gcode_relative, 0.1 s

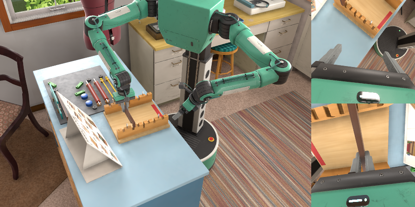R 600 -83 116, -1 0 -100, 85 -53 -1, 11. L 562 246 236, -2 -53 -85, -100 4 1, 110. Base. Camera 1602 760 1267, -64 -41 -65, -54 84 0

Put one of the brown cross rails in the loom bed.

T1 G91 G1 X0.0 Y-0.1 Z-0.6 A0.0 B0.0 C0.0 S0.0
